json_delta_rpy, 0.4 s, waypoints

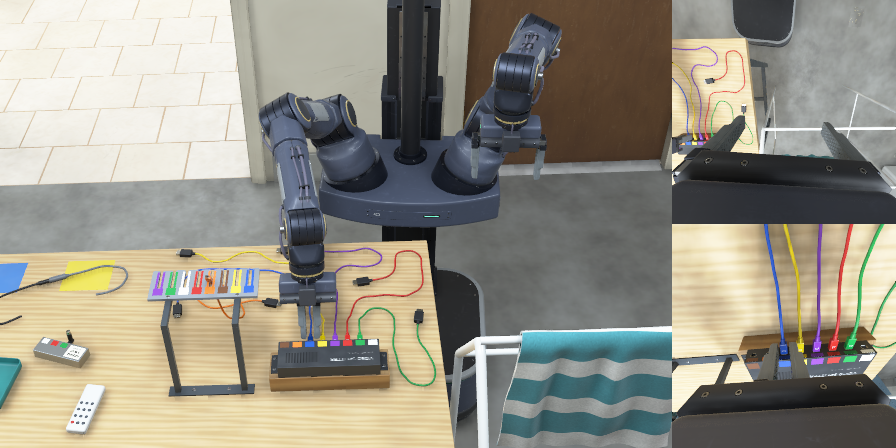R 713 -182 72, 33 3 -94, -10 100 0, 15. L 494 196 320, 0 0 -100, 0 100 0, 110. Base. Camera 1966 28 1390, -77 -9 -63, -9 100 -3

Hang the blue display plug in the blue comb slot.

{"right": {"position": {"x": 5.4, "y": -0.2, "z": -15.0}}, "left": {"rotation": {"roll": 0.0, "pitch": -0.1, "yaw": 0.0}}}
